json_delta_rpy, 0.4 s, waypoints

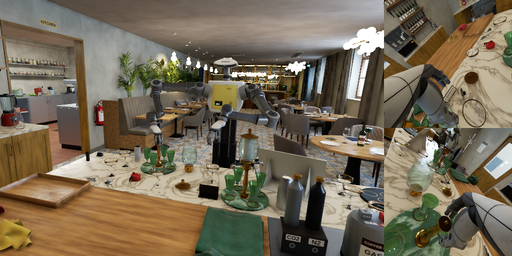R 529 -440 201, 1 -1 -100, 67 74 0, 51, tips 13 17 134, 26 84 136, 7 84 135, -11 44 71. L 638 24 298, 0 0 -100, -91 42 0, 77, tips 11 -4 134, 26 -97 136, 7 -98 135, -11 -44 71. Base. Camera 2116 299 702, -94 -28 -21, -29 96 3

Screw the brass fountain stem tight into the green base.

{"right": {"position": {"x": -0.2, "y": 1.3, "z": 1.0}, "rotation": {"roll": 0.4, "pitch": 0.7, "yaw": 29.2}, "thumb": {"thumb_x": 0.2, "thumb_y": 0.5, "thumb_z": 0.1}, "index": {"index_x": 0.0, "index_y": 0.1, "index_z": 0.0}, "middle": {"middle_x": 0.0, "middle_y": -0.1, "middle_z": 0.0}, "ring": {"ring_x": 0.0, "ring_y": 0.0, "ring_z": 0.1}}, "left": {"position": {"x": -0.4, "y": -0.7, "z": 0.1}, "rotation": {"roll": -0.1, "pitch": 0.0, "yaw": 0.0}, "grip": 0.75, "thumb": {"thumb_x": 0.2, "thumb_y": 0.9, "thumb_z": 0.0}, "middle": {"middle_x": 0.0, "middle_y": -0.2, "middle_z": 0.0}, "ring": {"ring_x": 0.0, "ring_y": 0.4, "ring_z": -0.7}}, "base": {"forward": 0.1, "left": 0.2, "turn_left": 0.0}}
